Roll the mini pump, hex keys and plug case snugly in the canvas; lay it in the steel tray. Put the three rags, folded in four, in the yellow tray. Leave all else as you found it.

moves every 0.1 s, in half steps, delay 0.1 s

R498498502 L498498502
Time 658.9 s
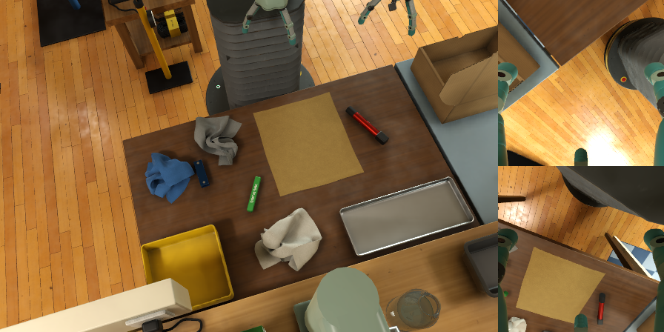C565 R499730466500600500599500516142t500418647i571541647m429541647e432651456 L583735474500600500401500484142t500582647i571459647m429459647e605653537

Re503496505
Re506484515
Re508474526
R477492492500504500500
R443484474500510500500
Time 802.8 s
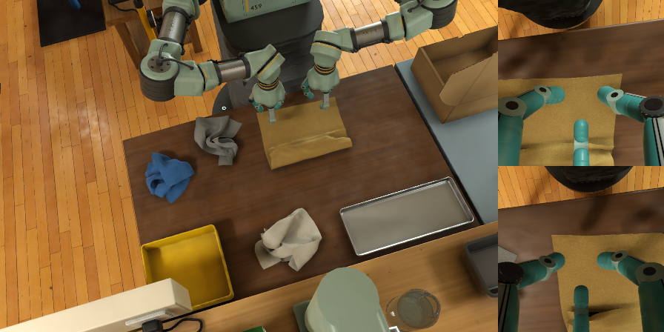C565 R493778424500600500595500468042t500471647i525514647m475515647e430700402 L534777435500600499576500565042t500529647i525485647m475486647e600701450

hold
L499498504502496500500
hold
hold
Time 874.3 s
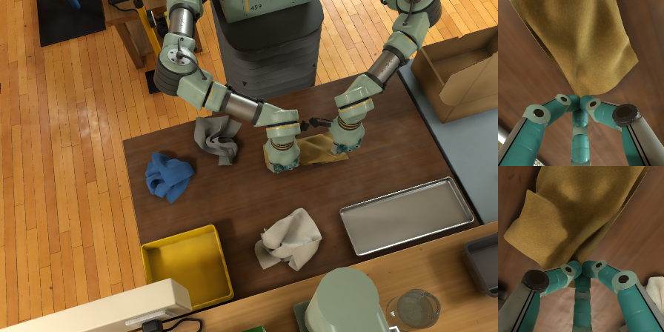C565 R502775375500600500527500404000t500493648i506505648m496504647e440694403 L546775388500600500472500596000t500506647i506496648m494495648e586694442

R498496502
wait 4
R499486506 L500498500t500498498i496502497m504503497
R499476508 L502498500t500507500i504497499m496499499
R498466510 L502500498t500515500i512492500m488494499
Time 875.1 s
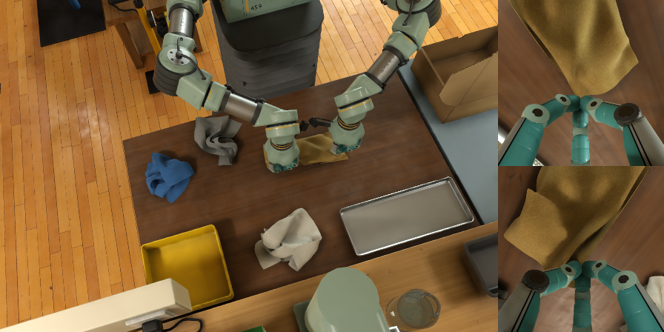C565 R502775375500600500527500404000t500493648i506505648m496504647e440694403 L546775388500600500472500596000t500507646i507496647m494495647e586694442

R498462510 L502500498t500515500i515491500m485492500
R498460510 L504500499t500513500
R496458510 L502500498t500506500m493496500
R496460513 L502500498i502499500
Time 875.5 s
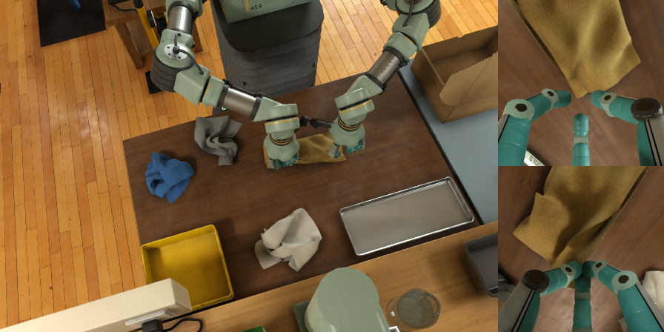C565 R502769376500600500527500404000t500493648i506505648m496504647e439691404 L546775388500600500472500596028t500522646i519488647m481489647e586694442

R495460517 L503500496
R494462521
R492462523 L500498498i500501500
R492462523 L500500498t500499500i499501500m501501500
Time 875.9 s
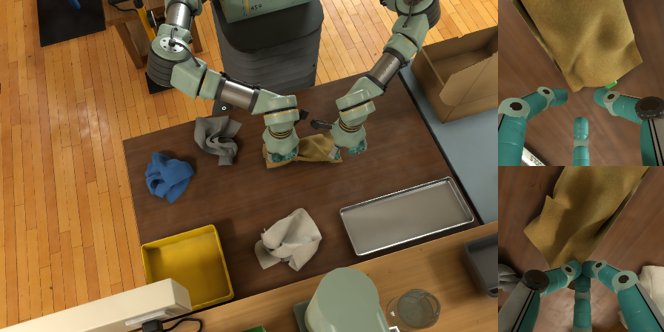C565 R501764378500600500527500404000t500493648i507505648m496504647e438687405 L546775387500600500472500596034t500525646i521487647m479487646e586695442

R492464521
R495472515
hold
hold
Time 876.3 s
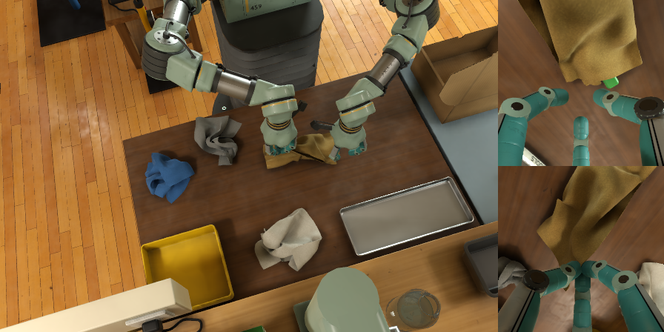C565 R500759381500600500527500404000t500493648i507505648m497504647e436683406 L546776386500600500472500596032t500524646i521488647m479488646e585695442

hold
hold
hold
R495492515 L505492509
R491488527 L508488513
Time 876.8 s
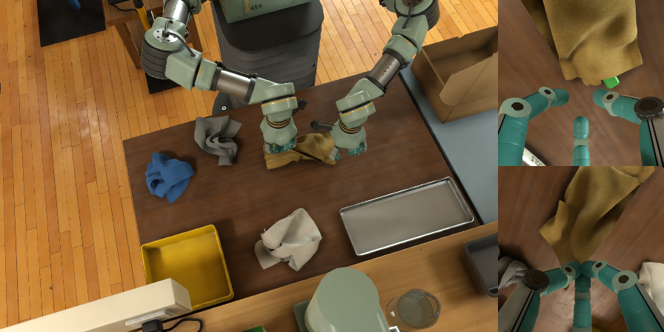C565 R500758382500600500527500404000t500493648i507505648m497504647e436682406 L546776386500600500472500596032t500524646i520488647m479488646e585695442

R488486536 L511484518
R487484540 L510482522
R487484540 L510480522
R485484540 L512480522
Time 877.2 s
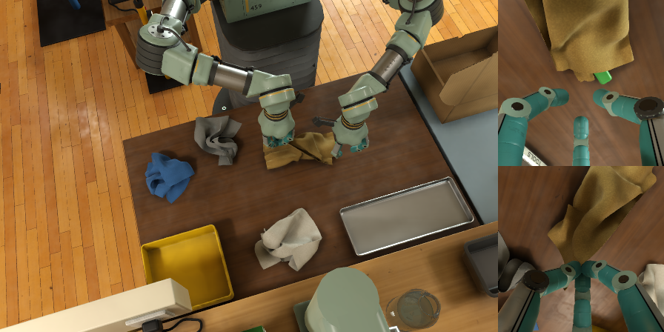C565 R499756387500600500527500404000t500493648i507505648m497504647e434680407 L548774389500600500472500596032t500524646i520488647m479488646e587694443

R485484540 L512482522
R485486542 L512484522
R487490542 L510484522
R486498544 L508486524
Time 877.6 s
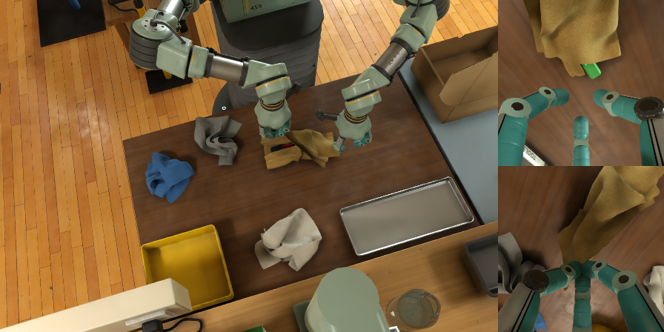C565 R496754392500600500527500404000t500493648i507505648m497504647e431677409 L550771392500600500472500596032t500524646i520488647m479488646e590692446

R484504544 L506488523
R484506544 L506492525
R484506544 L508492524
R484506546 L508492524
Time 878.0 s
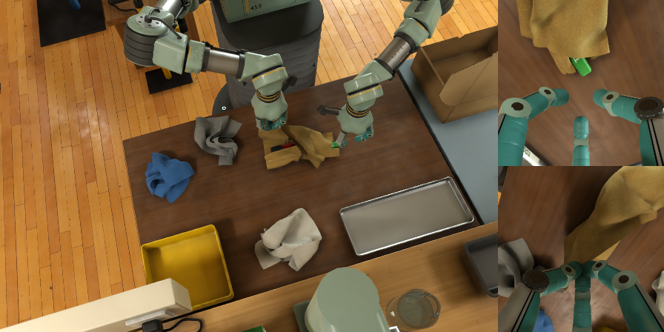C565 R494755399500600500527500404000t500493648i507505648m496504647e428675410 L551770395500600500472500596032t500524646i520488647m479488646e593690448

R484508546 L508490524
R484508546 L506490525
R484508546 L506490525
R484508544 L506492525
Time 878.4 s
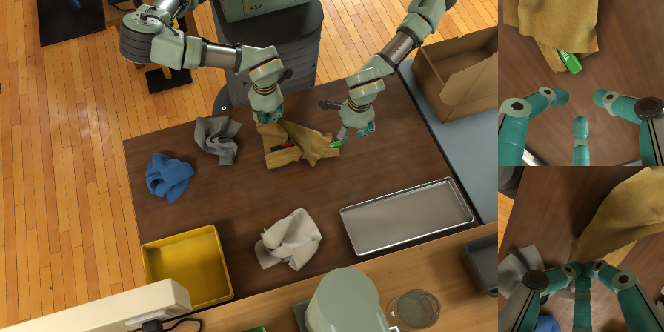C565 R492756405500600500527500404000t500493648i507505648m497504647e426674411 L552769398500600500472500596032t500524646i520488647m479488646e595688450

R485512542 L506494523
R485518538 L505496521
R486524536 L503496519
R486526536 L501496518
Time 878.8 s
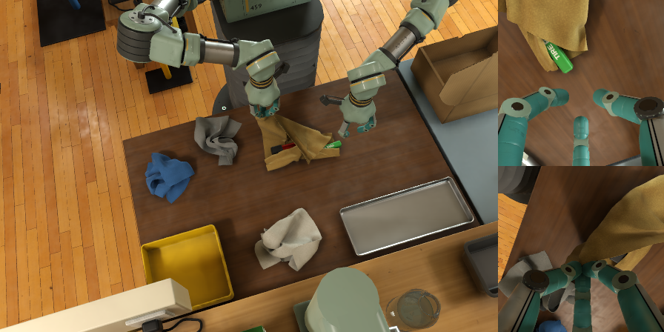C565 R490759412500600500527500404000t500493648i507505648m497504647e424674411 L553768402500600500472500596032t500524646i520488647m479488646e598687452

R486528536 L501496520
R488526536 L501498520
R488526536 L501498520
R488526536 L501498518
